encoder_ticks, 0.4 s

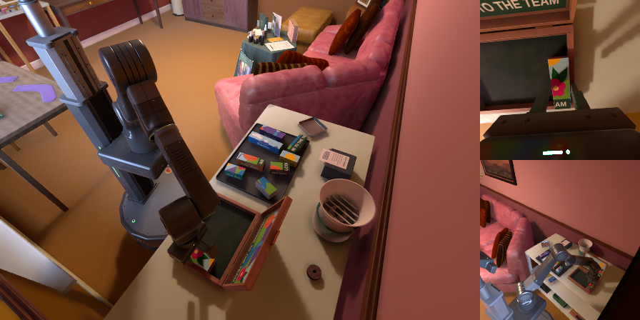R joints 35 50 68 0 61 -25, 510 -391 67, 0 0 -100, -17 -99 0, 42. Torso joints 364. Base. Camera 722 -572 768, -22 62 -76, 94 33 0
2442,2621,2825,2046,2747,1763,42,364,0,0,2048

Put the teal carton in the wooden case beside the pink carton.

2366,2537,2922,2047,2735,1988,82,364,0,0,2048
